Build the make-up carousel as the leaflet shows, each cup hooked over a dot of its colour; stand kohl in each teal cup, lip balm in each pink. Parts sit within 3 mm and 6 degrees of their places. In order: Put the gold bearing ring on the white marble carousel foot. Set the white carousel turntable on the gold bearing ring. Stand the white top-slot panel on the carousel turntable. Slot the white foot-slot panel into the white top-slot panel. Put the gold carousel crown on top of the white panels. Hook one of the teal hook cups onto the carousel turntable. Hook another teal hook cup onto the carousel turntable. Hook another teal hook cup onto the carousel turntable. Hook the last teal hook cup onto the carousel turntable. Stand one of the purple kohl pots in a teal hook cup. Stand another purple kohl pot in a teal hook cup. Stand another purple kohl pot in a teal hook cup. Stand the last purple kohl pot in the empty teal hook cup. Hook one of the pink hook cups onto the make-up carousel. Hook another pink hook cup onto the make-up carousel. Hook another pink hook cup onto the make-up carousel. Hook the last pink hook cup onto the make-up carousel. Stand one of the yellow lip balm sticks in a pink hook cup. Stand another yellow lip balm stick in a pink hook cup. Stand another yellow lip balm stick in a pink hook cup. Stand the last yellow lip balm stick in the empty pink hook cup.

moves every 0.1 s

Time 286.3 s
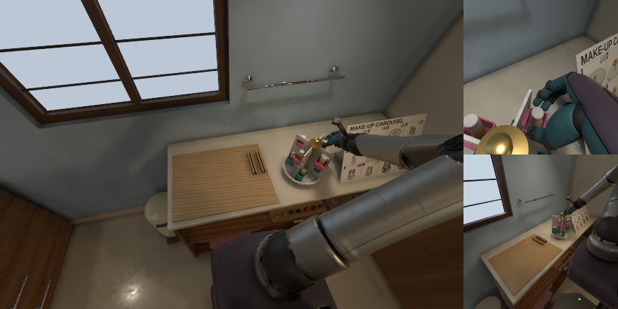C553 R608661389465587535571500571030t515524625i524569626m506570625r490542559l478541555e595557286 E489552

Rt500499500l501498504
R500495499r500499504
R500488499r500499503l501499503
R501476497497499499500r500500502
R502463494491499498500
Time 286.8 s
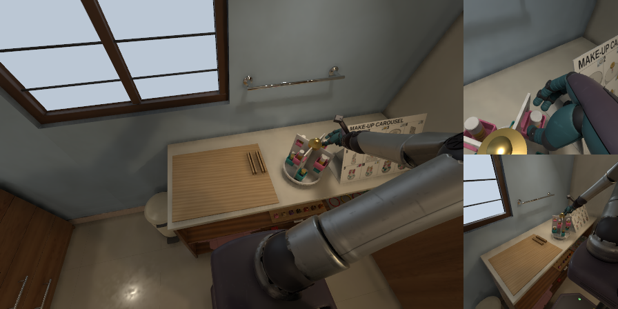C553 R609658389465587534571500571030t515524625i524569625m506569625r490540565l479539559e593556285 E489552

R492453492485499496500t500489500i500512500m500512500
R471448491483501495500t500477500i500524500m500522500
R447453492485503496500t500468499i500533499m500528501
R429465494490505497500t500474498i500525498m500526499
R419479496494507498500t500484498m500516499
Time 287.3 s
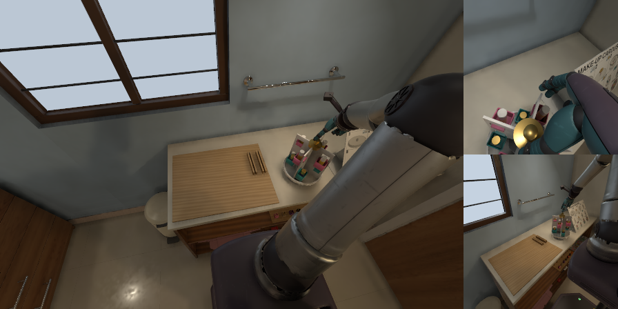C553 R597641385470594518572510569091t515494624i524602625m507598626r490541566l479539559e564539290 E489552

R414490497498507498500m500508499e430481498
R413496497499505497500e439487495
R415500496499502496500e448491493
R416504494497499495500
R416509491494495493500
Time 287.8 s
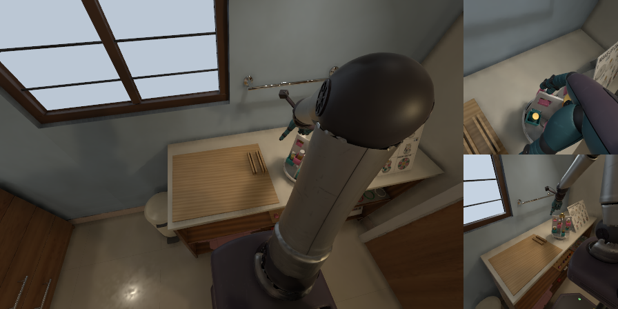C553 R560639384476596516576508564096t515487623i524606624m507606625r490541566l479539559e540533289 E489552

R415514487491490490500
R416520483489487487500
R421523480489487485500
R430525480492491486500
R442524482495497488500
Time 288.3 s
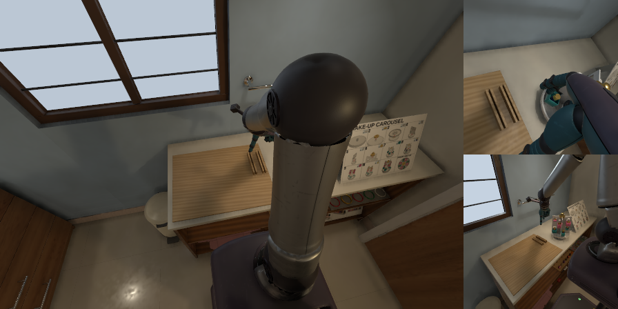C553 R530648377493600500567505574096t515487623i524606624m507606625r490541566l479539559e526533291 E489552

R456520485498502491500
R470515489500505494500
R483508493
hold
R499501498
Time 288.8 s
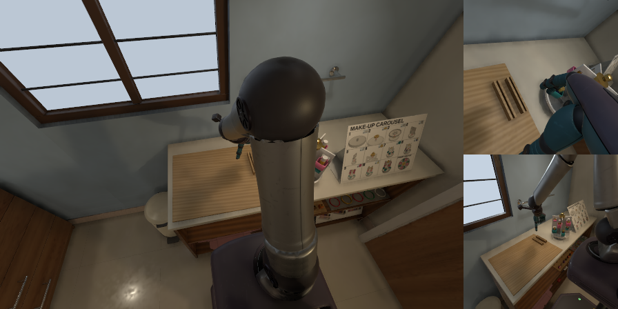C553 R520653373500600500570500571096t515487623i524606624m507606625r490541566l479539559e518536294 E489552

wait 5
R502500499
hold
hold
R494496499
R484492498
R469487497501499500500
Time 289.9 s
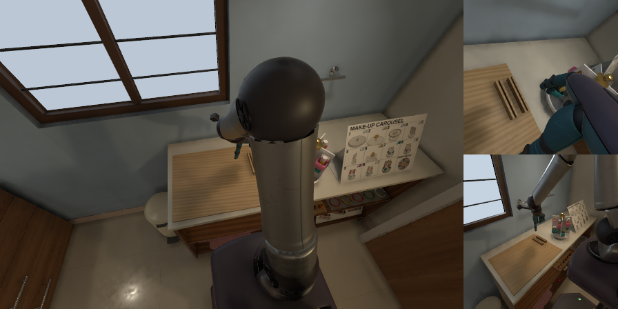C553 R518652373500600500570500571096t515487623i524606624m507606625r490541566l479539559e517536294 E489552

R456486496e495500496
R443487497502499500500e489503500
R431491497
R424495498501500502500
R420499500
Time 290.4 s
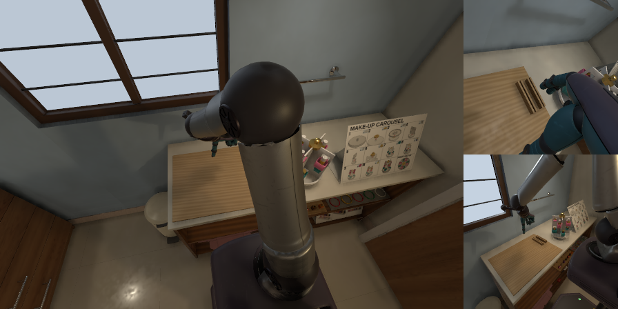C553 R492648373499600502570499571096t515487623i524606624m507606625r490541566l479539559e512537294 E489552

R421501502499499503500
R423503503498498502500
R430506502498499501500
R440510500498500499500
R454513499499501499500
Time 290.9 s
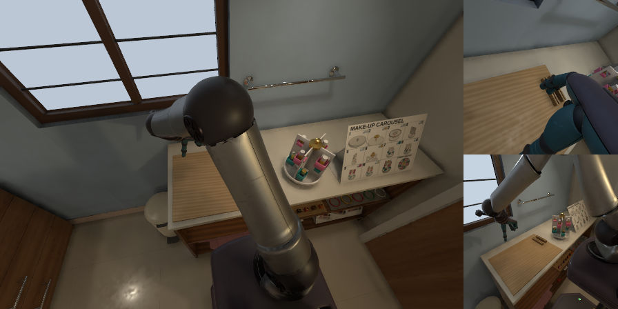C553 R463650374499600499569501572096t515487623i524606624m507606625r490541566l479539559e499545300 E489552

R467512498500502498500
R482508499
hold
hold
R501500499
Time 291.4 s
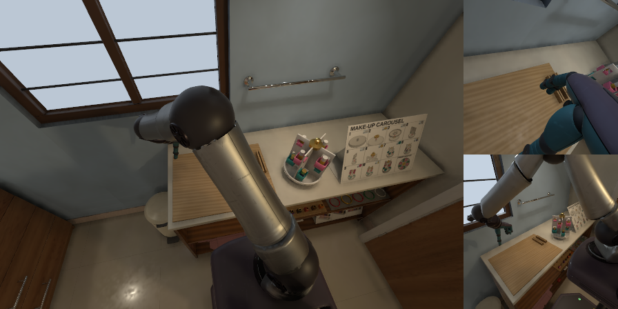C553 R457653374500600500571500571096t515487623i524606624m507606625r490541566l479539559e492550303 E489552

hold
hold
hold
hold
hold
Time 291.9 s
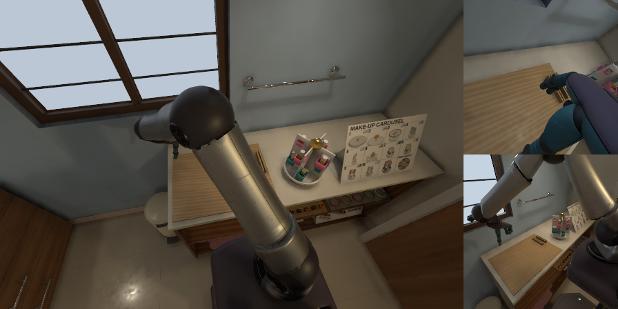C553 R457653374500600500570500571096t515487623i524606624m507606625r490541566l479539559e492550303 E489552

done
